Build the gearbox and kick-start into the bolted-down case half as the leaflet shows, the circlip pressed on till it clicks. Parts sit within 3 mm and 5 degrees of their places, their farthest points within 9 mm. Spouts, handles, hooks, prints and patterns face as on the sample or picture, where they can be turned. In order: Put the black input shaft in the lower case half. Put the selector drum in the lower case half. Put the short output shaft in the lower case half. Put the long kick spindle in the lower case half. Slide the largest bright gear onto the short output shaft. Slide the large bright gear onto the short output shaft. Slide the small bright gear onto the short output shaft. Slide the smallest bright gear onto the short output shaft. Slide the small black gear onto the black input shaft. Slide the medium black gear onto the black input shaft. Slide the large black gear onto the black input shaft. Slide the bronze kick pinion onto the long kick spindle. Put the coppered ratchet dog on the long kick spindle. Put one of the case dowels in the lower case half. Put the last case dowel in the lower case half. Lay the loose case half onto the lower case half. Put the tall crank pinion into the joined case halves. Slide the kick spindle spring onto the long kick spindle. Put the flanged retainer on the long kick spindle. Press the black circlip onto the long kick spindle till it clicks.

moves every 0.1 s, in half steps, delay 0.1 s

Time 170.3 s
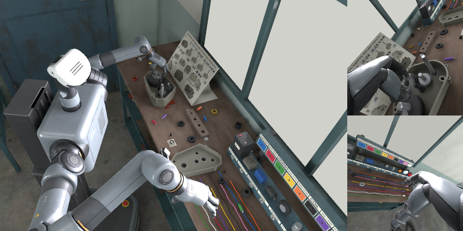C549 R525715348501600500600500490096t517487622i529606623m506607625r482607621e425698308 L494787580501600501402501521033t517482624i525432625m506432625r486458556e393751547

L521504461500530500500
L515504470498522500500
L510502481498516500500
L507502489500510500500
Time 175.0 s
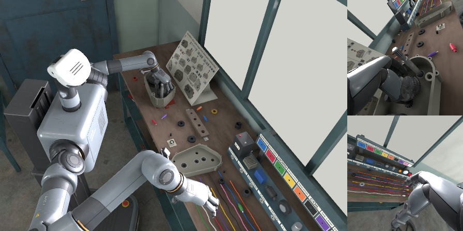C549 R525715348501600501600500490096t517487622i529606623m506607625r482607621e425698308 L498808572501600500410501544044t517484624i526423625m506424625r487459564e398756547

L502454496r500500502
L505426487500502500500r500500502
L508408479
L512402466
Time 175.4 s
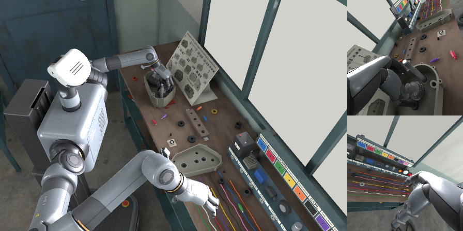C549 R525715348500600500600500490096t517487622i529606623m506607625r482607621e425698308 L499793569501600501411501545042t517483624i526424625m506424625r487459566e397752548

L519406453500502500500
L525428437500504500500
L531452422498506500500e516482514
L535484409498506500500
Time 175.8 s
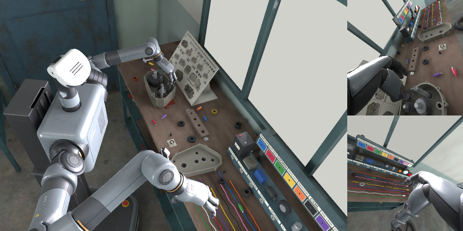C549 R524715348501600500600500490096t517487622i529606623m506607625r482607621e425698308 L504777555501600501412500547042t517483624i526424625m506424625r487459567e399748551

L537510405500506500500
L539520403500506500500
L539522403498506500500
L536522401498506500500
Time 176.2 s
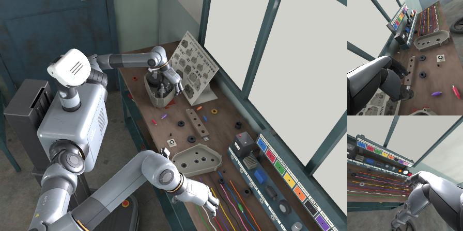C549 R524715348501600500600500490096t517487622i529606623m506607625r482607621e425698308 L513780534500600501414500551042t517483624i526424625m506424625r487459567e405747554

L538522401500506498500
L539522403500506498500
L537522403500506498500
L539522403500506498500
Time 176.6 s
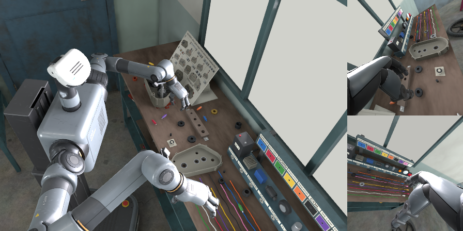C549 R524715348501600500600499490096t517487622i529606623m506607625r482607621e425698308 L521785512500600501417500555042t517483624i526424625m506424625r487459567e418747556

L538522401498506498500
L538520401498506498500
L538522401500506500500
L539522403500506500500
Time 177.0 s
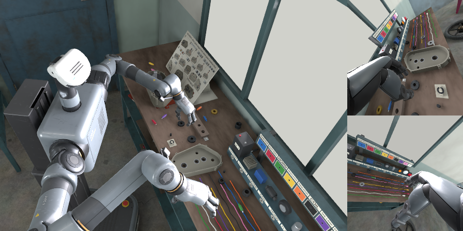C549 R525715348501600500600499490096t517487622i529606623m506607625r482607621e425698308 L529790490500600501419500559042t517483624i526424625m506424625r487459567e436750554

L539522403498506498500
L538522401498506498500
L538522401500506498500
L538520401500506498500
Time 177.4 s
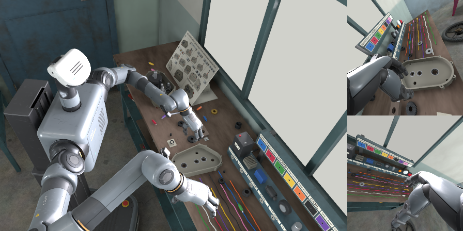C549 R525715348501600500600499490096t517487622i529606623m506607625r482607621e425698308 L538794468501600501422500562042t517483624i526424625m506424625r487459567e453760543

L538522401498506498500
L538522401498506500500
L538522401500506500500
L539522403500506498500
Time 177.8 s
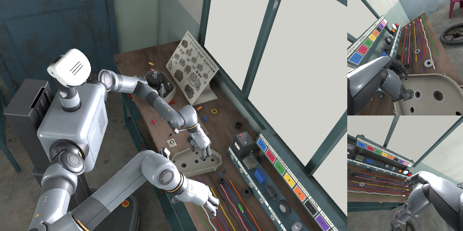C549 R525715348501600500600500490096t517487622i529606623m506607625r482607621e425698308 L547799446500600501425500566042t517483624i526424625m506424625r487459567e468766528

L539522403498506498500
L537522403498506498500
L537522403500506498500
L539522403500506500500
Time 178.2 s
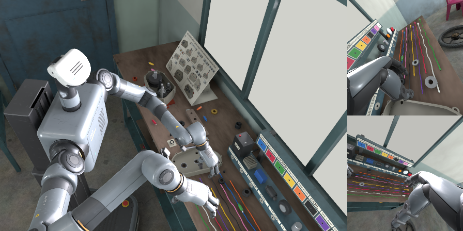C549 R525715348501600500600500490096t517487622i529606623m506607625r482607621e425698308 L555804425501600501428500569042t517483624i526424625m506424625r487459567e479767509

L539520403498506498500
L532518416498506498500
L526516432
L519510455500502498500
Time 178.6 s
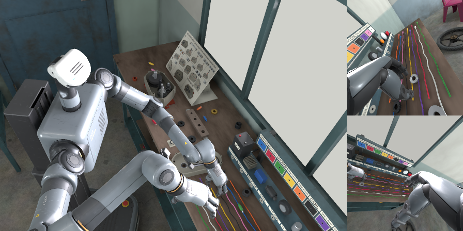C549 R525715348500600500600500490096t517487622i529606623m506607625r482607621e425698308 L562808406501600500431500572042t517483624i526424625m506424625r487459567e486764491

L511506473
L506504485
L501504494498500500500
hold
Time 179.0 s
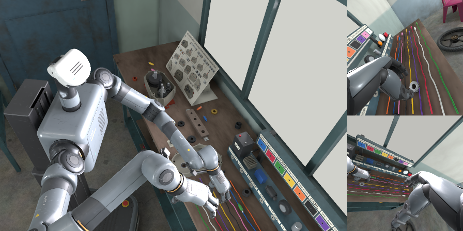C549 R525715348501600500600500490096t517487622i529606623m506607625r482607621e425698308 L564809402501600500431501573042t517483624i526424625m506424625r487459567e487763487

L500498500
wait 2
L500500500
hold
L500504500
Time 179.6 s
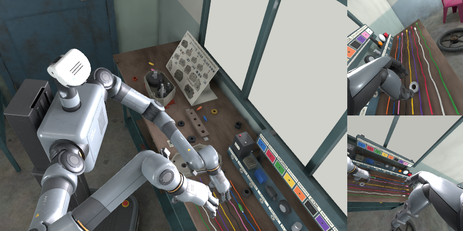C549 R525715348500600501600500490096t517487622i529606623m506607625r482607621e425698308 L564809402501600500431501573042t517483624i526424625m506424625r487459567e487763487

L506520499
L510538499
L508544499
L504544500
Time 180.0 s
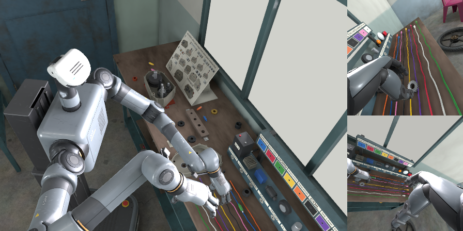C549 R525715348501600501600500490096t517487622i529606623m506607625r482607621e425698308 L565816401501600500431501573042t517483624i526424625m506424625r487459567e486763484

L500536500
L500526502
L500520502
L500514500
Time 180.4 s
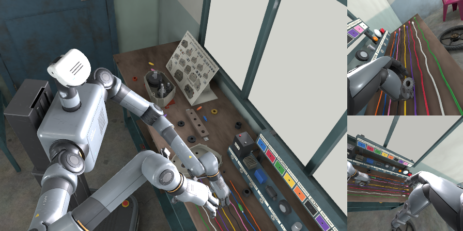C549 R525715348501600501600500490096t517487622i529606623m506607625r482607621e425698308 L566822401501600500431501573042t517483624i526424625m506424625r487459567e485764482

L500508500
hold
Lt500499500
Lt500498500
Lt500496500i500504500m500503500
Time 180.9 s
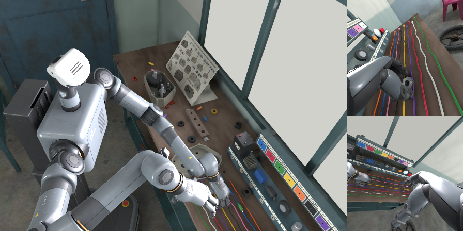C549 R524715348501600501600499490096t517487622i529606623m506607625r482607621e425698308 L566823401501600500432501573043t517484624i526424625m506424625r487459567e485764481

Lt500494500i499506500m500505500
Li499506500m500505500
Li499507500m500505500
Lt501493500i499507500m500505500
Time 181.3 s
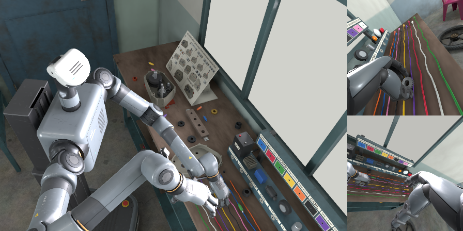C549 R524715348501600500600499490096t517487622i529606623m506607625r482607621e425698308 L566822401501600500431501573035t516482624i526431625m506429625r487459567e485764481

Li499507500m500505500
Lt501492500i499507500m500505500
Lt500497499i500502499m500505500
Lm500505500
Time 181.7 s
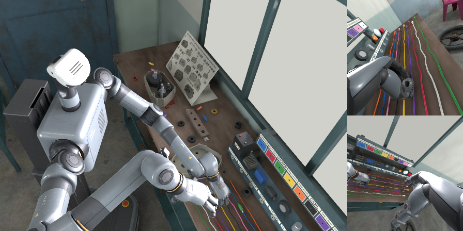C549 R524715348501600500600499490096t517487622i529606623m506607625r482607621e425698308 L566822401501600500432501573029t516481625i525436626m506435625r487459567e485764481

Lm500506500
Lt501490499i499506499m500501499
Lt501485498i499509499m500503498r500500497
Lt502480496i499510498m500504497
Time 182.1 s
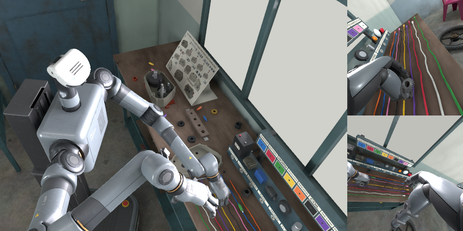C549 R524715348501600501600499490096t517487622i529606623m506607625r482607621e425698308 L566823401501600500432501573027t516481624i525437625m506437625r487459566e485764481

hold
Lt502482497m500505498r500500497
L500504502r500500497
L498484504
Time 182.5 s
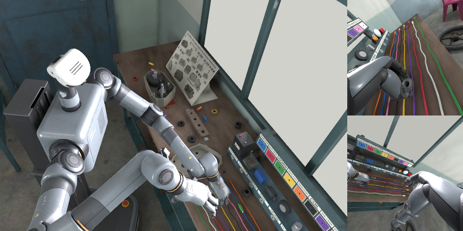C549 R524715348501600501600499490096t517487622i529606623m506607625r482607621e425698308 L566822401501600499432501573026t516479624i525437625m506437624r487459562e485764482

L495462513r500500497
L485446540
L472446572502498500500
L465456591t503483497i499510497r500499498
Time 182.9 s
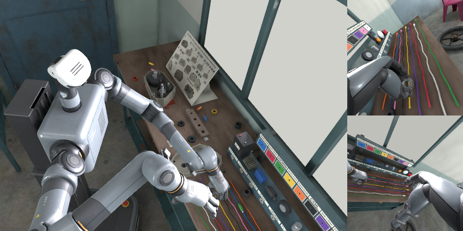C549 R525715348500600501600500490096t517487622i529606623m506607625r482607621e425698308 L562813409502600500431501572026t515479624i525437625m506437624r487459559e484766493

L462468599500496502500
L460474600
L461476597500498502500r500499498
L462474599500498500500
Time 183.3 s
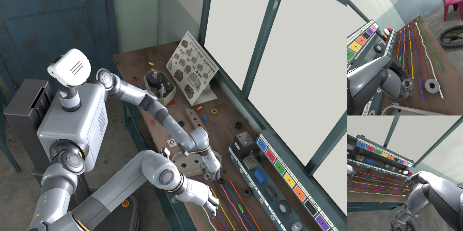C549 R525715348500600501600500490096t517487622i529606623m506607625r482607621e425698308 L554807431501600500429501571026t516479624i525437625m506437624r487458557e475769514

L460474602500498500500
L458474602502496502500
L460474600
L462474599500498502500
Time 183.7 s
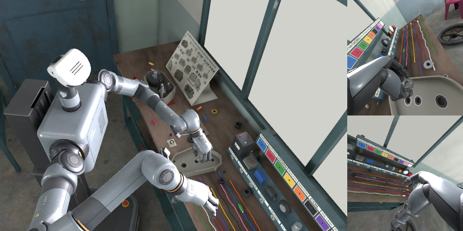C549 R525715348500600501600500490096t517487622i529606623m506607625r482607621e425698308 L545801453502600500428501569026t516479624i525437625m506437624r486458556e463766532

L462474599500498502500e439460576
L460474600500496502500e436452572
L460474600
L462474601500498500500
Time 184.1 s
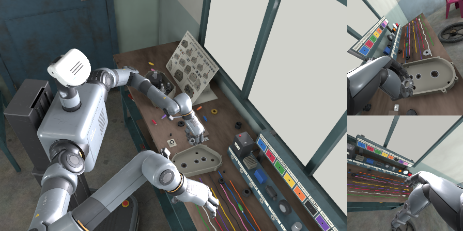C549 R525715348500600501600500490096t517487622i529606623m506607625r482607621e425698308 L536795475501600500426501567026t516479624i525437625m506437624r486458556e448756548

L462474599500496500500
L461476597
L462474599502498502500e423450531
L462474599502498502500e422460522
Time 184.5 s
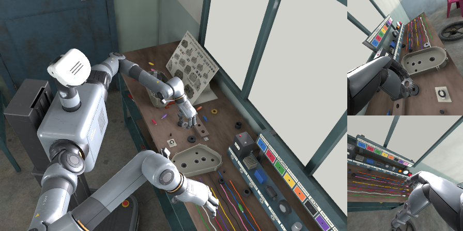C549 R525715348500600501600500490096t517487622i529606623m506607625r482607621e425698308 L528790497502600500425501566026t516479624i525437625m506437624r486458556e431744557

L462474599500496502500e423472511
L462474601
L462474603500496500500
L460474604
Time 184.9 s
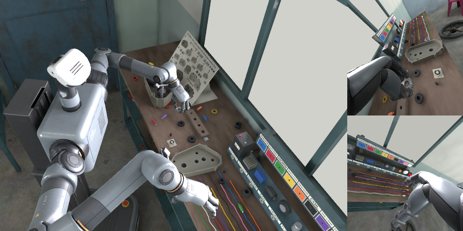C549 R525715348500600501600500490096t517487622i529606623m506607625r482607621e425698308 L519784519502600500423502564026t516479624i525437625m506437624r486458556e414741558

L460476600502498502500
L462476601502496502500
L462476601
L462476601500496502500
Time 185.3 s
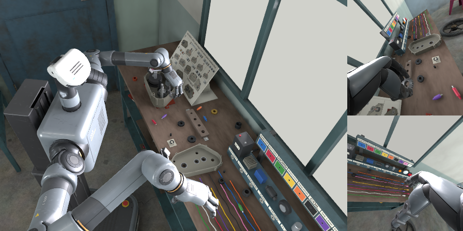C549 R525715348500600501600500490096t517487622i529606623m506607625r482607621e425698308 L510779541502600501422501562026t516479624i525437625m506437624r486458556e404743555

L460478604
L460494602500496500500
L463512597t504483497e485500496
L469532576500498502500
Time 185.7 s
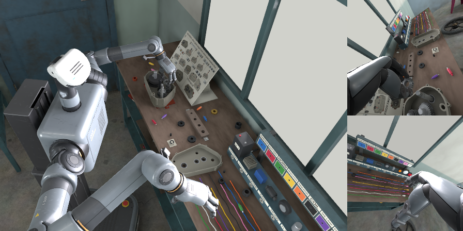C549 R524715348501600501600500490096t517487622i529606623m506607625r482607621e425698308 L502777563502600500420502560026t516479624i525437625m506437624r486458556e400744554

L478544555
L488544532
L494532517502498500500
L497520506
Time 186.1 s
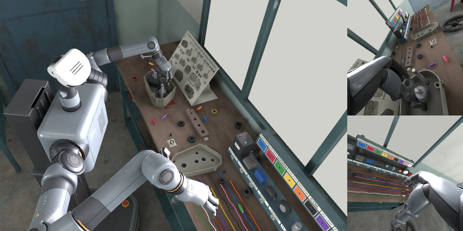C549 R525715348500600500600500490096t517487622i529606623m506607625r482607621e425698308 L499786571501600500420501560026t517479624i525436626m506437624r486458556e399746553

L498508502
Lt501483496
hold
hold
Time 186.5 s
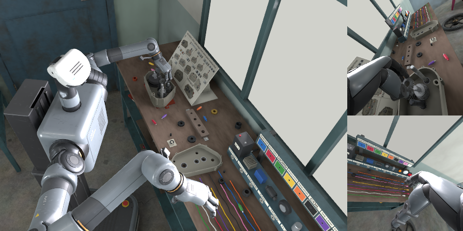C549 R525715348501600501600500490096t517487622i529606623m506607625r482607621e425698308 L499787571502600501420501559026t517479624i525436626m506437624r486458556e399746552

L500516500
L498532500
L498538500
L500536500
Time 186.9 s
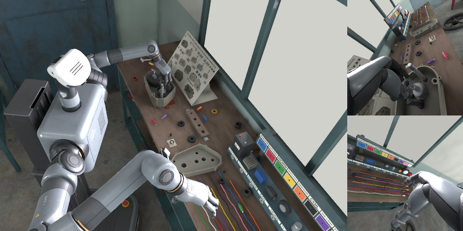C549 R525715348501600501600500490096t517487622i529606623m506607625r482607621e425698308 L498793571501600501420501559026t516479624i525436626m506437624r486458556e399748552

L500526500
L500514500
L500510500
L500508500
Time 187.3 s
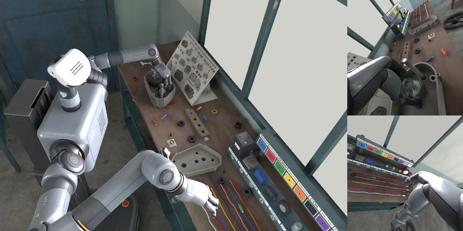C549 R525715348501600501600500490096t517487622i529606623m506607625r482607621e425698308 L498797571501600501420501559026t516479624i525436626m506437624r486458556e400749551

hold
L500502500
hold
hold
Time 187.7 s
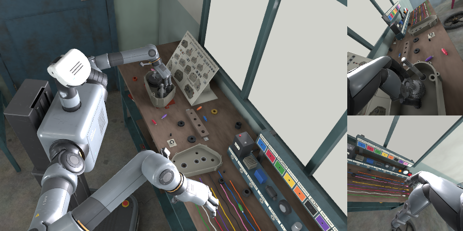C549 R525715348500600500600500490096t517487622i529606623m506607625r482607621e425698308 L499798572501600501420501559026t516479624i525436626m506437624r486458556e400749551

L498510500
L498524500
L500528500
L500524500
